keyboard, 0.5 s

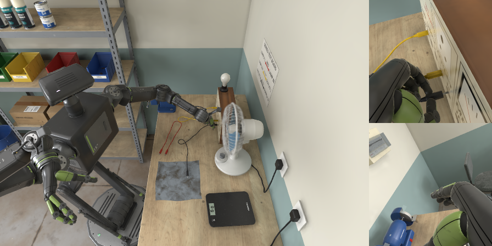R -290 602 312, 87 45 -19, -19 -5 -98, 96, tips 15 -12 123, 21 106 124, 4 106 125, -13 107 122, -28 104 102. L 170 1074 1041, 44 90 -6, 7 -11 -99, 0, tips 17 -35 106, 19 -56 108, 7 -44 64, -10 -42 57, -22 -42 51. Base. Camera 1977, -1 71 71, 100 2 0

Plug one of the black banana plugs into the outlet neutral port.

L> d5 r1 s1 index 1 1 -1 middle 0 -1 -2 ring 0 -1 -1
